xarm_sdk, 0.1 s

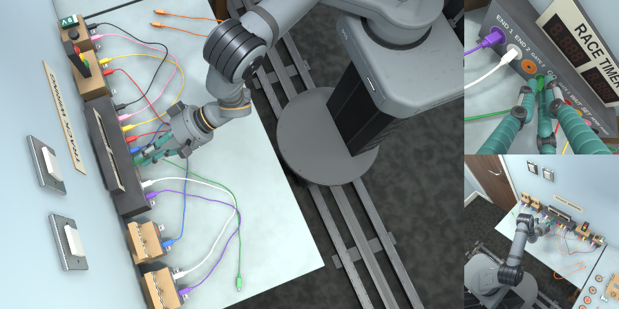R 692 9 49, 87 0 -50, 50 1 87, 14. Base. Camera 575 348 1078, -10 -25 -96, -93 37 0
arm.set_servo_cartesian([691.5, 9.0, 49.1, 119.7, 0.2, 90.4])
arm.set_gripper_position(93)
base.move(0.0, 0.0, 0.0)

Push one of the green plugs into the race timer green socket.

arm.set_servo_cartesian([698.2, 9.6, 49.6, 117.9, 0.1, 90.2])
arm.set_gripper_position(1)
